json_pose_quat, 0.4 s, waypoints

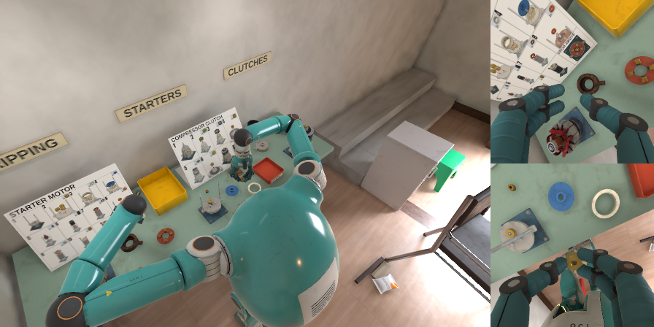R 328 -121 200, -3 6 -100, -41 -91 -4, 10, tips 0 -14 144, 12 14 146, -12 13 146. L 436 361 242, 55 17 -82, -61 -59 -53, 19, tips 0 19 145, 12 -17 146, -12 -17 146. Base. Camera -241 340 1087, 52 -44 -73, -65 -76 0
{"right": {"position": [0.328, -0.121, 0.200], "rotation": [0.024, -0.977, 0.212, 0.021], "gripper": 0.010, "thumb": [0.000, -0.014, 0.144], "index": [0.012, 0.014, 0.146], "middle": [-0.012, 0.013, 0.146]}, "left": {"position": [0.436, 0.361, 0.242], "rotation": [0.201, -0.864, 0.406, -0.222], "gripper": 0.019, "thumb": [0.000, 0.019, 0.145], "index": [0.012, -0.017, 0.146], "middle": [-0.012, -0.017, 0.146]}, "base": [0.000, 0.000, 0.000]}

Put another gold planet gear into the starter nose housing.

{"right": {"position": [0.366, -0.015, 0.228], "rotation": [0.027, -0.907, 0.418, 0.036], "gripper": 0.000, "thumb": [0.000, -0.005, 0.141], "index": [0.012, 0.006, 0.143], "middle": [-0.012, 0.005, 0.143]}, "left": {"rotation": [0.200, -0.864, 0.406, -0.222], "thumb": [0.000, 0.018, 0.145], "index": [0.012, -0.017, 0.147]}}
